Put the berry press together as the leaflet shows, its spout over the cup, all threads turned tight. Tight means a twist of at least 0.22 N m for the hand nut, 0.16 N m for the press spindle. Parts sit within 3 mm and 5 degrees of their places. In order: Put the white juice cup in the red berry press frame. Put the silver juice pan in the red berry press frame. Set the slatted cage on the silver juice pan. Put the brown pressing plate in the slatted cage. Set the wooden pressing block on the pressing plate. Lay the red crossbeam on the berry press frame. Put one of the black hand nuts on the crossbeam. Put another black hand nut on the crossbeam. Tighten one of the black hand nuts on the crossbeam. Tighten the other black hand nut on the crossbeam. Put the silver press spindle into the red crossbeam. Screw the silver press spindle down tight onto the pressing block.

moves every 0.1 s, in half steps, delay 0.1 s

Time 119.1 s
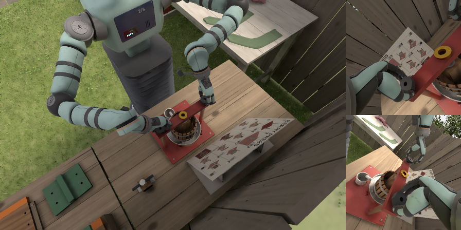C564 R475680320499600500596501528032t512517604i518561605m503562605e388648333 L522680353500600501454499589032t513483604i518438605m503438606e555631432

R498498502500592498500 L500498504500604502500
R498498502500592500500t503516496m501494498 L500498504500604502500
R498498502500592500500 L500498502500604502500
R498498502500592500500 L500498502500602502500
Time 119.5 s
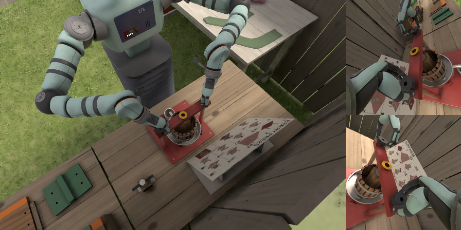C564 R475680320500600500588500452032t512517604i518561605m504562605e381642333 L522680353501600501540499591032t514483604i518438605m503438605e560638441

R498498502500594500500t503517496i499488497m500493498 L498498502500604502500t499487497i499511497m501505498
R498498502500594502500t503518496i499487497m500492498 L498498504500598502500t499490498i499509498m501504499
R498498502500594502500t503519496i498486497 L498496504500564502500t500497500i500503500m500501500
R498496504498588502500t502515497i499489498m500494499 L498496502500518500500t501500500i500499500m499500500
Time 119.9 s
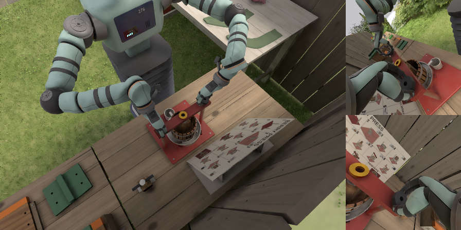C564 R475680319501600501535501406032t513517604i518561605m503562605e392638331 L522680352500600500588500548033t513483604i518438605m503438605e555643433

R498496504498556502500t500505499i500497499m500498499 L498498504500462498500t500501500i500499500m500499500
R498496504498516502500t499500500i501501500m500501500 L500498504500418498500t500501500i500498500m500498500
R498498504500468502500t500499500i500502500m500502500 L498496504500400500500t500502500i500498500m500497500
R496498504500426502500t500498500i500502500m500502500 L496496502498396500500t500505500i500496500m500495500
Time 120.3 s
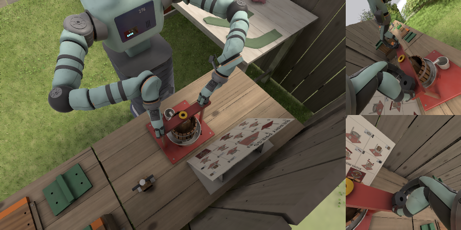C564 R476680320500600500516500401035t513516604i519563605m503564605e398635331 L523681353501600501563499578036t514485604i518435606m503437606e558641438

R496496502500408500500t500497500i500501500m500502500 L494496503498396500500i500497500
R498496500500406500500t500495500i500503500m500504500 L496496502498396502500t499503500
R498498500500406500500 L500496500498394502500
R500498500500406498500m500502500 L500496498500394500500i500501500
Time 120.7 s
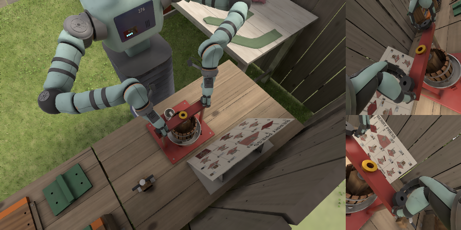C564 R475680320499600500574501433041t513513604i518566605m503567605e385641332 L522680353500600501488499599044t513489605i518432606m503432606e560633440

R500496500500406498500 L500496500500394500500i500501500
R498496498500404498500i499500500 L500496500500394498500t500496500i500503500m501503500
R500496500502406498500 L498496502502394498500t500495500i500505500m501506500
R500496502500406500500 L498496502502400498500t500495500i500505500
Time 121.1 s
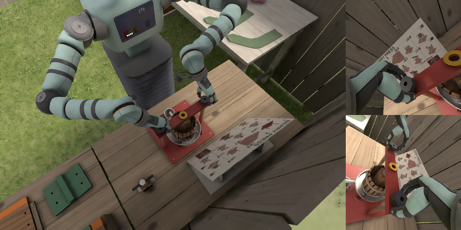C564 R475680320499600500600501498044t513511604i518568605m503568605e381644334 L522680353499600500421500561041t513487605i518434606m503434606e552625427

R500496502500406500500 L500496502500436498500t500496500i500505500m500505500
R502496504500406500500t500503500i500497500m500497500 L500496504500474500500t500494499i500505499m500502499
R503496508500406500500t500505500i500495500m500495500 L501496506500496500500t502478494i499515496m500508497
R503496508500412500500t500505500i500495500m500495500 L501496506500510500500t504465486i499523492m500513495
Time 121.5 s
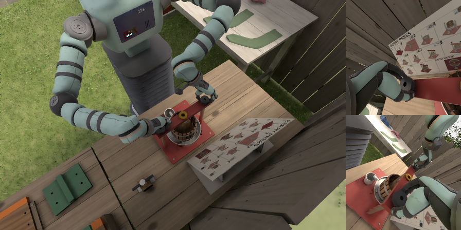C564 R475680319500600500577500564042t513512604i517566606m503567605e392646333 L522680352500600500403500526034t513484604i518438605m504437605e542618418

R500496504498444500500t500504500i500495500m500495500 L501496506500548500500t504465486
R500494504498478500500t500501500i500499500m500499500 L500496504502586500500t503467487i499522493m500513496
Rt501515497i500489498m500495499 L500496504500600500500t502470489i499520494m500511497
R498496504498510500500t503530490i500479494m501490497 L500496504500604500500t501476493i499517496m500509498
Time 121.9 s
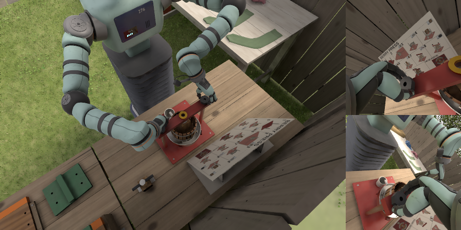C564 R475680319500600500550500587034t513516604i517562606m503562605e403645333 L522680352500600500430500571031t514482604i517439605m503439605e552626428

R498498504500550502500t504538484i499474491m501487495 L500498504500606500500t499482495i500513497m500507498
R498498504500590502500t503533487i499478492m500489496 L500498504500606500500t498487497i500509498m500505499
R498496502498606500500t504531490i499480494 L500496504498606500500t498491498i501507499m500504499
R498496502500608498500t503525492i500483495m500491497 L502498504498604502500t498493498i500506499m501503499
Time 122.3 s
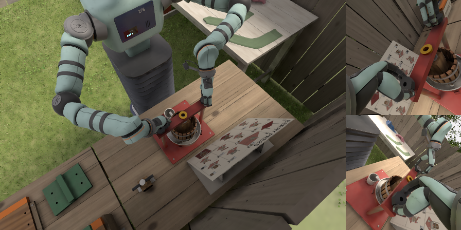C564 R475680319499600500583501555031t512518604i517561605m503561605e394646332 L522680353501600501492499600032t514483604i517438605m503438605e559632438

R498498502500608498500t503519495i500487497m501493498 L502498504498604502500t498493499m501504499
R498498502500608500500t503514497i500490498m501495499e460482505 L502498502500604500500t499489498i500509499m500505499
R498498504500608500500t502510498i500492499m501496499 L502498502500604500500t500482496i500513497m500508498
R498498504500610498500t502507499i500494499m500497500 L502496502498598502500t500483496i500512497m500507498
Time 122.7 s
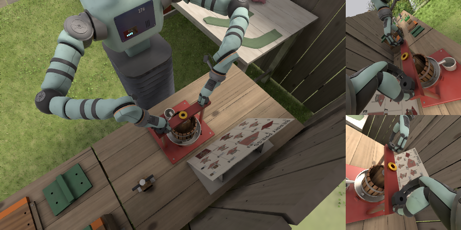C564 R475680319499600500594501467032t512517604i518562605m503562605e380642333 L522680353501600501572499569032t513483604i518438605m503438605e558640437

R498498504500608498500t502506499 L500496502498564502500t500495499i500504499m500502499
R498498504500608500500t503508499i499492499m500495499 L500496502500520500500t500501500i500499500m500499500
R500498504498610502500t503513497i499489498m500493498 L500496502500464500500t499502500i500498500m500498500
R500496504498602500500i499490498m500494498 L502496502500418500500t499502500i499497500m500497500
